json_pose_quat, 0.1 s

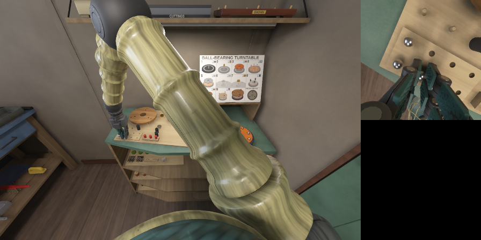R 792 19 37, 0 1 -100, -39 -92 -1, 11. Camera 126 -40 614, 69 -36 -63, -46 -89 0
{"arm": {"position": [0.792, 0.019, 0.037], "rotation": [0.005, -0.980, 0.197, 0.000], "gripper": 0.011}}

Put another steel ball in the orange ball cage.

{"arm": {"position": [0.792, 0.018, 0.044], "rotation": [0.005, -0.980, 0.197, -0.001], "gripper": 0.000}}
